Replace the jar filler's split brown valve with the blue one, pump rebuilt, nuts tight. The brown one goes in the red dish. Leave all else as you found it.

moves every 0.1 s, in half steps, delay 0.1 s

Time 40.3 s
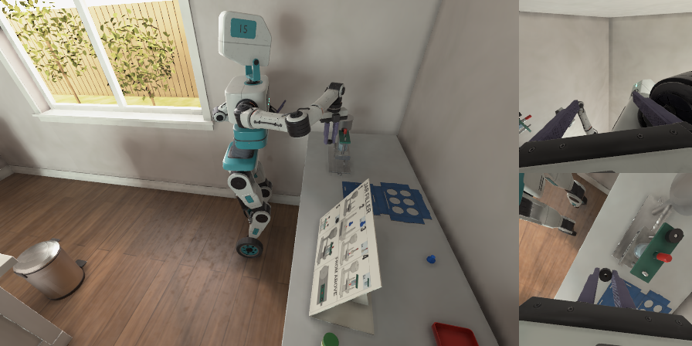C537 R580661514501600500600499509029e532605456 L521624615539423450424442529128e425658630

R457590485499524502500
R469598490500520500500
R476600492500514500500
R484602495500508500500
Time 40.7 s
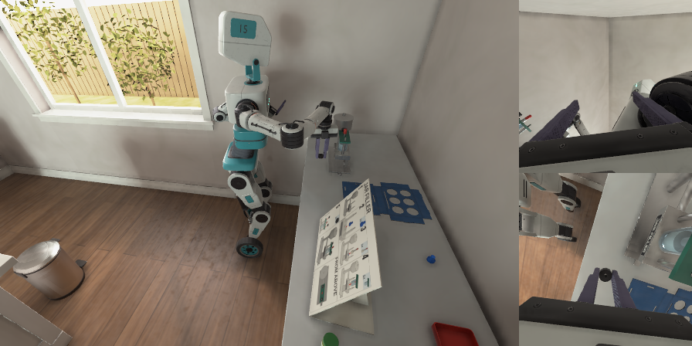C537 R572683511500600500600500494029e527614452 L521624615539423450424442529128e425658629

R492600497500506500500
R497590498
R498574499
R500552500
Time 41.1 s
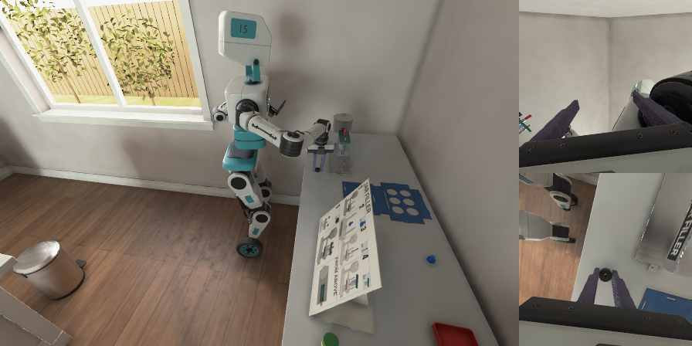C537 R571701511499600500600500491029e527621452 L522624615539423450424442529128e425657629

R500532500
R500520500
R500512500501500498514
hold
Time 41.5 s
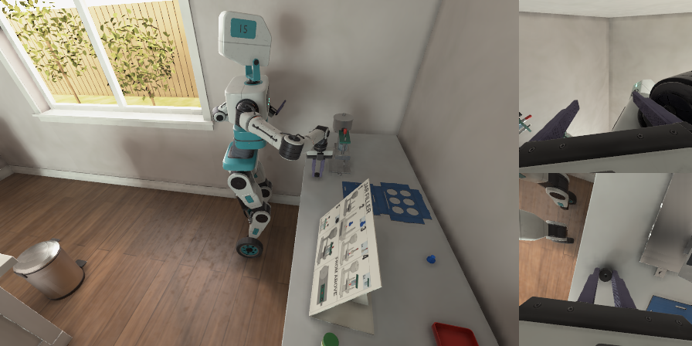C537 R571708511500600500600500491029e527625452 L522624615539423450424442529128e425657629

hold
hold
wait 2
R500470500
R502436501500500500497
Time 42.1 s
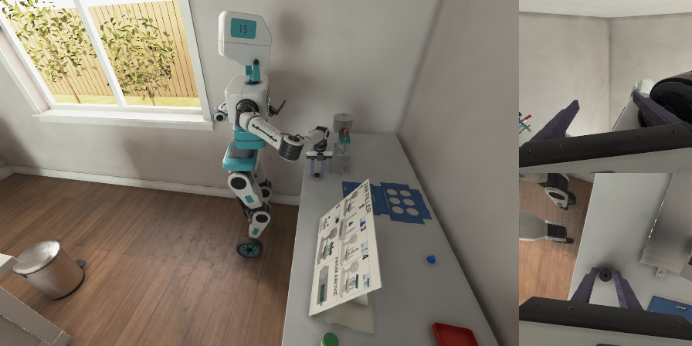C537 R571708511501600500600499491043e526625452 L521624615539423450424442529128e425658629

R504410505500506500500
R506400506499512502500
R513400513499520502500e517456511
R520408517501530503500e522456518
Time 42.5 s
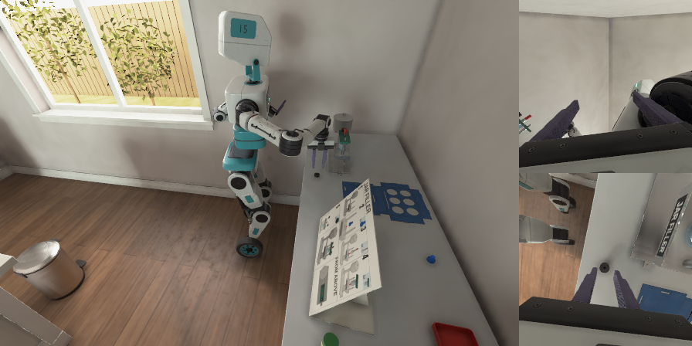C537 R572690512501600500599499486040e526618451 L521624615539423450424442529128e425658629

R522422521501536503500
R524436522500538500500
R525446520498538499500
R522454521500538500500
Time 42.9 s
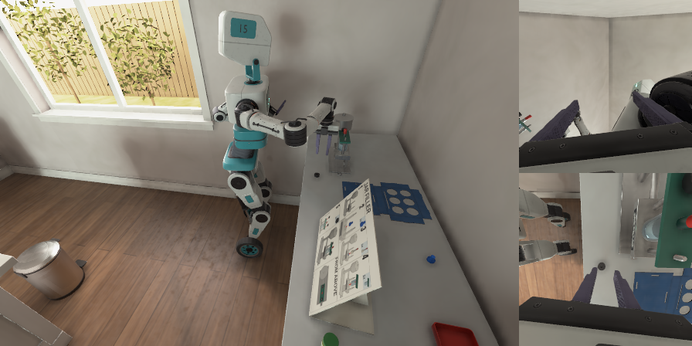C537 R577672516500600500592500462040e531610456 L522624615539423450424442529128e425657629

R524460522500536500500
R525464520500536500500
R525466520500538500500
R524468522500538500500
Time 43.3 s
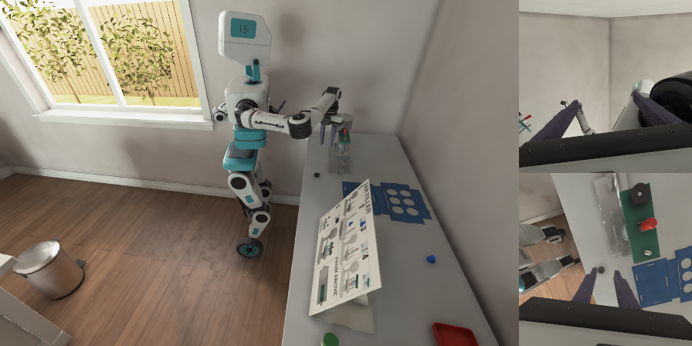C537 R582663521500600500578500437040e536605461 L521624615539423450424442529128e425657629

R524470522500536500500
R524472522500536500500
R524474522500538500500
R525476520499538497500
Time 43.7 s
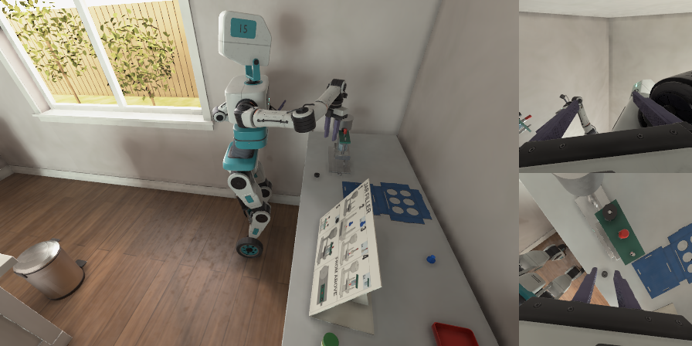C537 R587656525500600500556500417040e541602468 L521624615539423450424442529128e425657629

R525478520499536497500
R523478519500536500500
R522478521500536500500
R524478522500538500500
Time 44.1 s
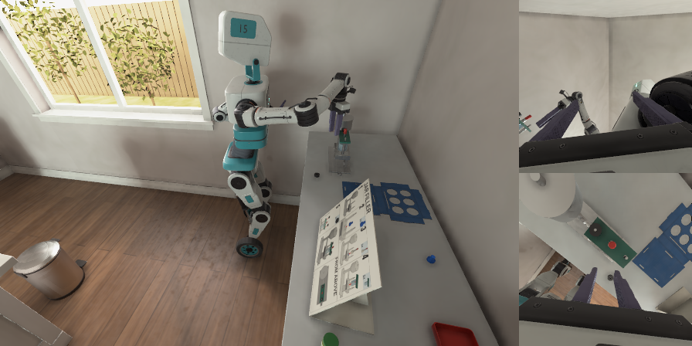C537 R593650530500600500527500404040e545598476 L522624615539423450424442529128e425657629

R524480522500538500500
R524480522500536500500
R525480520501536498500
R525482520499538497500
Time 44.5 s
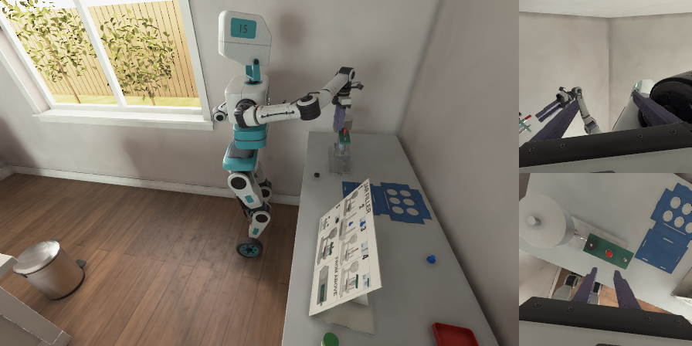C537 R598646535499600500502500400040e548595482 L522624615539423450424442529128e425657629

R524484522498538499500
R524484522500536500500
R524486522500536500500
R523488519500538500500
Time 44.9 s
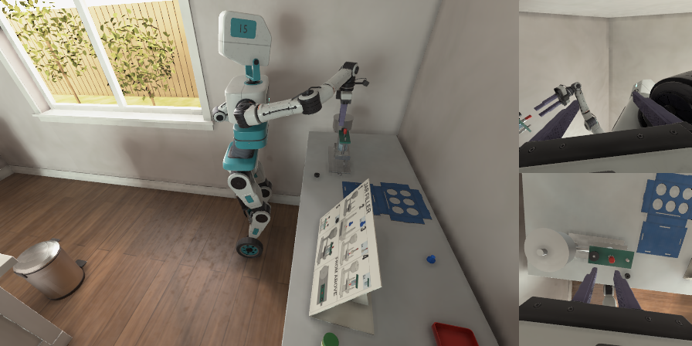C537 R604642540499600500470500405040e550592492 L522624615539423450424442529128e425657629

R525492520499538497500
R524496522499536497500
R522514521500534500500
R520536517500530500500
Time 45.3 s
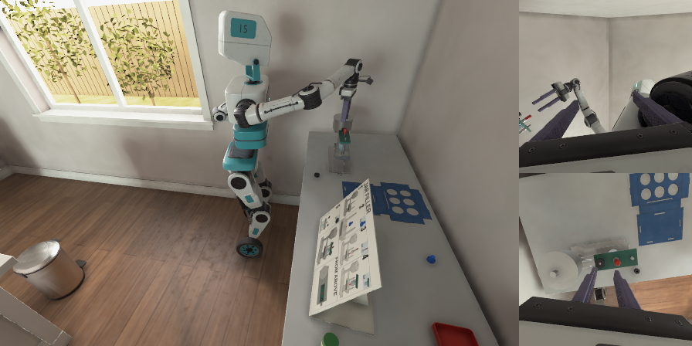C537 R608640544500600500447500415040e552591499 L521624615539423450424442529128e425657629

R513560510500518500500
R503570502
R501558498
R500538500
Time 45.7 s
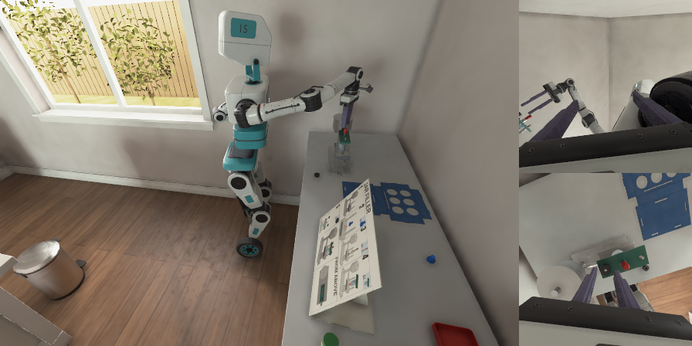C537 R611653546499600500435499424040e554598500 L522624615539423450424442529128e425657629

R500524500
R500514500
hold
R500502500
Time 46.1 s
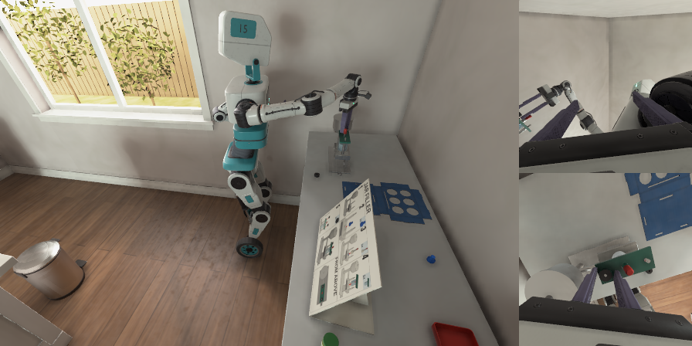C537 R611658546499600500435500424040e554600499 L522624615539423450424442529128e425657629

R500500500500500500460
hold
hold
hold
hold
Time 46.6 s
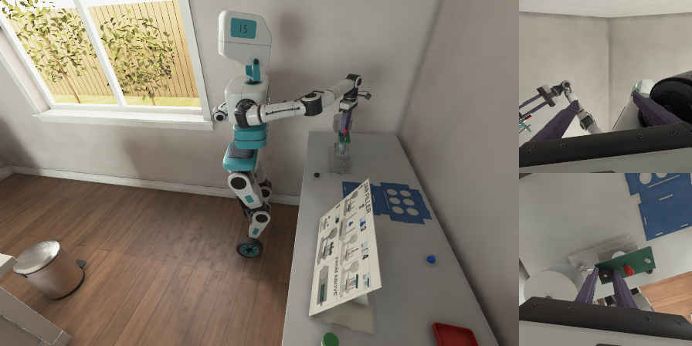C537 R611658546499600500435500424029e554600499 L521624615539423450424442529128e425657629

hold
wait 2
R500500500501454498500
R500500500501408498500
R500500500500392500500
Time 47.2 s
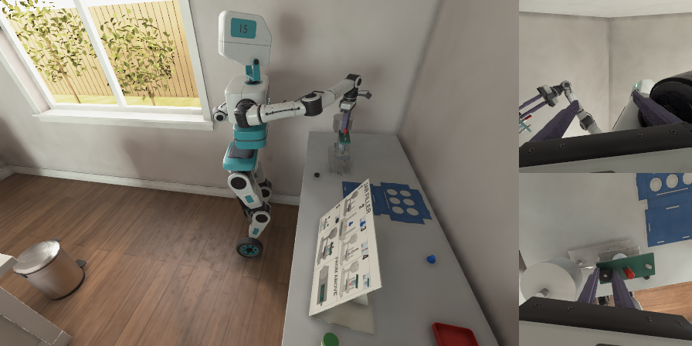C537 R611658546500600500465500406029e554600499 L522624615539423450424442529128e425657629

R500500500500392500500
R500500500501392498500
R500500500500390500500
R500500500500390500500
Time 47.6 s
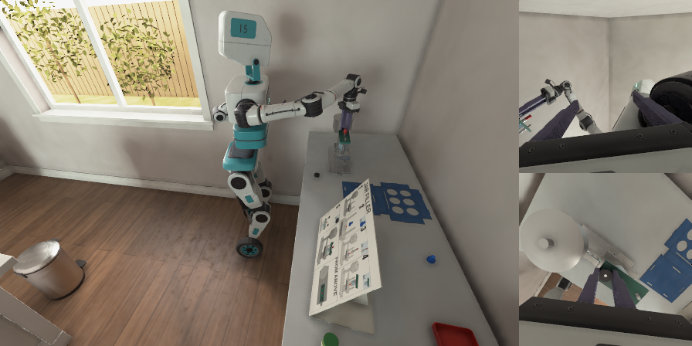C537 R611658546500600500545500411029e554601499 L522624615539423450424442529128e425657629

R500500500500390500500
R500500500500392500500
R500500500500392500500
R500500500500390500500
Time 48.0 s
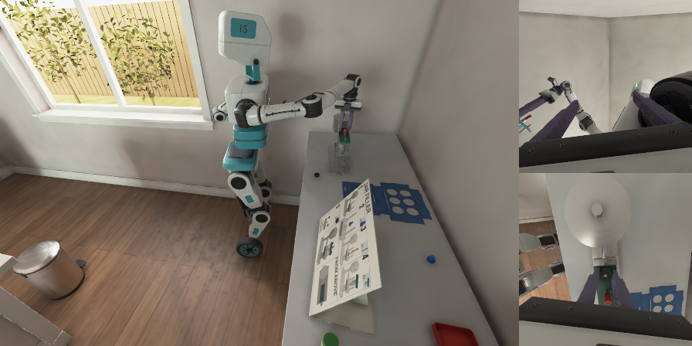C537 R611658546500600500596500473029e554602498 L521624615539423450424442529128e425657629

R500500500500390500500
R500500500500392500500
R500500500500392500500
R500500500500390500500
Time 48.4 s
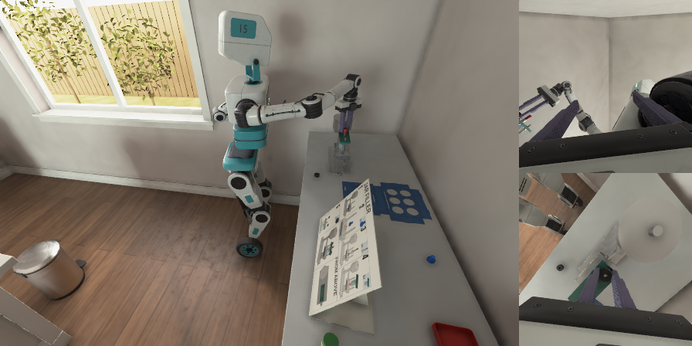C537 R611658546500600500590500544029e554602498 L521624615539423450424442529128e425657629

R500500500500390500500
R500500500500390500500
R500500500500390500500
R500500500500392500500
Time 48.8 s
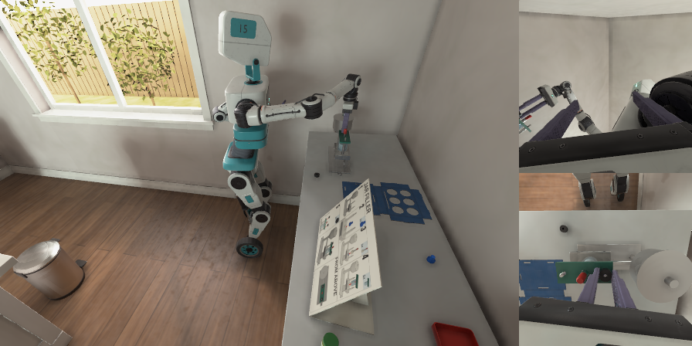C537 R611658546500600500527500596029e554603498 L521624615539423450424442529128e425657629

R500500500500400500510
R500500500500436500508
hold
hold
